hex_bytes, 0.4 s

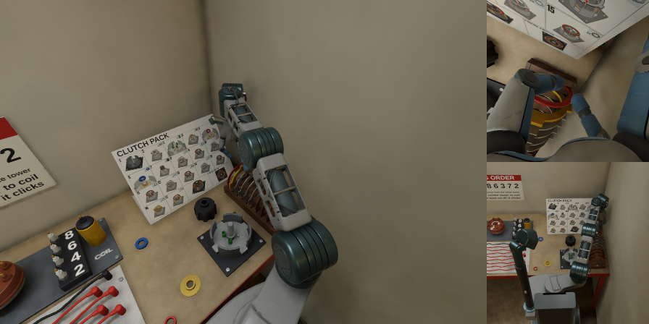R -37 558 724, 0 100 0, 92 0 39, 22, tips 0 -21 157, 124 0 138, 0 21 157, -124 0 138. Base. Camera 1569, 0 64 77, 100 0 0

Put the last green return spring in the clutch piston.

7E179B801800800800DCD800800800800800800800800800800800800800800800
